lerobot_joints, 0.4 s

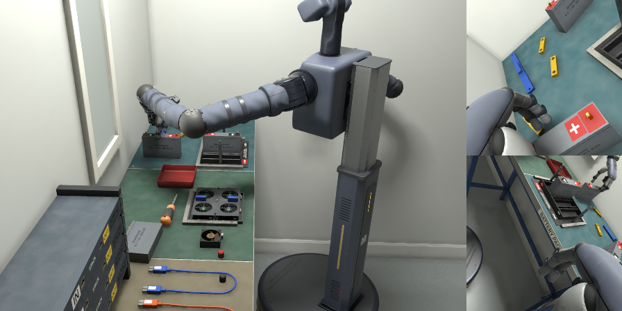R joints -32 56 49 135 107 -94 -46, 272 -329 151, 0 0 -100, 27 96 0, 60, tips 15 10 124, 24 84 125, 6 85 125, -10 40 66, -21 39 60. L joints 67 60 -65 80 103 -65 -44, 586 332 107, 0 0 -100, -55 84 0, 48, tips 15 -15 125, 24 -79 126, 6 -78 126, -10 -40 66, -21 -39 60. Torso joints 714. Base. Camera -726 1514 874, 56 -70 -45, -78 -63 0
{"right_j1.pos": -31.6, "right_j2.pos": 56.4, "right_j3.pos": 49.4, "right_j4.pos": 135.2, "right_j5.pos": 107.1, "right_j6.pos": -94.1, "right_j7.pos": -46.4, "right_grip.pos": 62, "right_thumb_x.pos": 15.0, "right_thumb_y.pos": 9.7, "right_thumb_z.pos": 124.4, "right_index_x.pos": 23.5, "right_index_y.pos": 84.4, "right_index_z.pos": 125.3, "right_middle_x.pos": 6.3, "right_middle_y.pos": 84.7, "right_middle_z.pos": 125.2, "right_ring_x.pos": -9.9, "right_ring_y.pos": 40.1, "right_ring_z.pos": 66.5, "right_little_x.pos": -21.5, "right_little_y.pos": 39.3, "right_little_z.pos": 59.8, "left_j1.pos": 67.1, "left_j2.pos": 59.8, "left_j3.pos": -65.0, "left_j4.pos": 80.1, "left_j5.pos": 102.8, "left_j6.pos": -65.0, "left_j7.pos": -44.3, "left_grip.pos": 50, "left_thumb_x.pos": 14.7, "left_thumb_y.pos": -15.2, "left_thumb_z.pos": 124.7, "left_index_x.pos": 23.7, "left_index_y.pos": -78.6, "left_index_z.pos": 125.6, "left_middle_x.pos": 6.1, "left_middle_y.pos": -77.9, "left_middle_z.pos": 125.7, "left_ring_x.pos": -9.7, "left_ring_y.pos": -40.4, "left_ring_z.pos": 65.6, "left_little_x.pos": -21.5, "left_little_y.pos": -38.8, "left_little_z.pos": 59.9, "t1.pos": 713.8, "forward.pos": 0.0, "left.pos": 0.0, "turn_left.pos": 0.0}

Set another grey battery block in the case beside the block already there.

{"right_j1.pos": -31.6, "right_j2.pos": 56.4, "right_j3.pos": 49.4, "right_j4.pos": 135.2, "right_j5.pos": 107.1, "right_j6.pos": -94.1, "right_j7.pos": -46.4, "right_grip.pos": 63, "right_thumb_x.pos": 15.1, "right_thumb_y.pos": 9.4, "right_thumb_z.pos": 124.4, "right_index_x.pos": 23.5, "right_index_y.pos": 84.6, "right_index_z.pos": 125.3, "right_middle_x.pos": 6.2, "right_middle_y.pos": 84.2, "right_middle_z.pos": 125.3, "right_ring_x.pos": -10.1, "right_ring_y.pos": 40.6, "right_ring_z.pos": 65.9, "right_little_x.pos": -21.0, "right_little_y.pos": 39.2, "right_little_z.pos": 59.1, "left_j1.pos": 65.7, "left_j2.pos": 59.6, "left_j3.pos": -65.8, "left_j4.pos": 79.8, "left_j5.pos": 102.7, "left_j6.pos": -63.0, "left_j7.pos": -45.3, "left_grip.pos": 34, "left_thumb_x.pos": 14.7, "left_thumb_y.pos": -21.6, "left_thumb_z.pos": 124.7, "left_index_x.pos": 23.7, "left_index_y.pos": -69.2, "left_index_z.pos": 125.6, "left_middle_x.pos": 6.0, "left_middle_y.pos": -67.7, "left_middle_z.pos": 125.7, "left_ring_x.pos": -9.7, "left_ring_y.pos": -40.5, "left_ring_z.pos": 65.5, "left_little_x.pos": -21.1, "left_little_y.pos": -39.2, "left_little_z.pos": 59.5, "t1.pos": 713.9, "forward.pos": 0.0, "left.pos": 0.0, "turn_left.pos": 0.0}
